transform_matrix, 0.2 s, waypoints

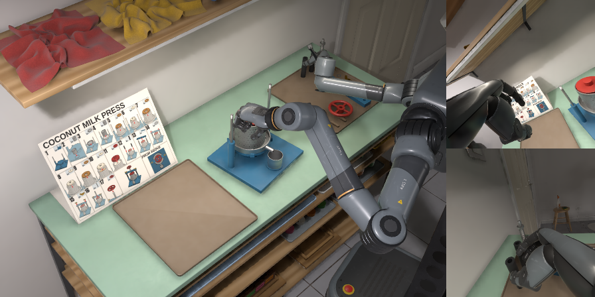R 682 -367 876, 75 -17 -64, -22 -98 0, 32, tips 17 22 123, 26 71 124, 6 71 125, -13 40 66. L 489 399 1163, 34 0 -94, -94 0 -34, 24, tips 17 -18 124, 26 -74 125, 6 -44 75, -13 -40 66. Base. Camera -144 1377 2236, 42 -57 -70, -81 -59 0
right matrix: 0.627 -0.219 0.748 0.682 -0.141 -0.976 -0.167 -0.367 0.766 -0.001 -0.643 0.876; gripper: 0.032; thumb: 0.017 0.022 0.123; index: 0.026 0.071 0.124; middle: 0.006 0.071 0.125; ring: -0.013 0.040 0.066
left matrix: -0.004 -0.941 0.339 0.489 -1.000 0.004 -0.002 0.399 0.000 -0.339 -0.941 1.163; gripper: 0.024; thumb: 0.017 -0.018 0.124; index: 0.026 -0.074 0.125; middle: 0.006 -0.044 0.075; ring: -0.013 -0.040 0.066
base: 0.000 0.000 0.000

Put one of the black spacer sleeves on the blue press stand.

right matrix: 0.627 -0.218 0.748 0.693 -0.141 -0.976 -0.166 -0.370 0.766 -0.002 -0.643 0.866; index: 0.025 0.071 0.124; middle: 0.006 0.071 0.124
left matrix: -0.004 -0.941 0.339 0.489 -1.000 0.004 -0.002 0.399 0.001 -0.339 -0.941 1.162; index: 0.025 -0.073 0.125
